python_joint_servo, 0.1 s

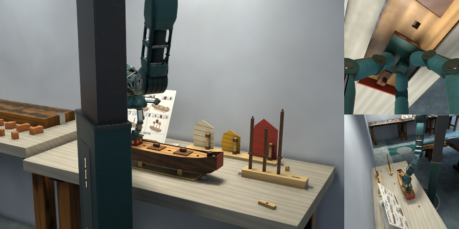R joints -91 9 85 -30 -74 -122, 118 381 884, -5 -4 -100, -80 -59 7, 26, tips 0 -20 152, 19 11 152, -19 11 152. Torso joints 833. Base. Camera -472 -1278 1377, 40 88 -24, 91 -41 0
arm.servo_j([-1.593, 0.151, 1.490, -0.530, -1.288, -2.130])
arm.gripper.move(0.026)
arm.move_thumb(0.000, -0.020, 0.152)
arm.move_index(0.019, 0.011, 0.152)
arm.move_middle(-0.019, 0.011, 0.152)
torso.move(0.833)
base.move(0.000, 0.000, 0.000)

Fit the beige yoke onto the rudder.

arm.gripper.move(0.030)
arm.move_thumb(0.000, -0.022, 0.152)
arm.move_index(0.020, 0.012, 0.153)
arm.move_middle(-0.020, 0.011, 0.152)
base.move(0.000, 0.000, 0.001)
